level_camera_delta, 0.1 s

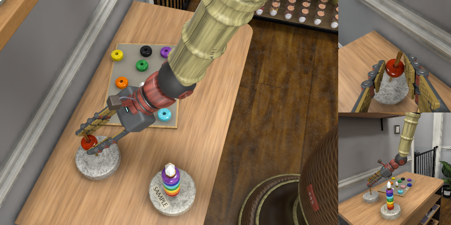R -218 697 323, -77 60 -21, -40 -20 90, 39. Camera 830, -3 87 49, 100 4 0

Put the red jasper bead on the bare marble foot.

R501540500500501500492
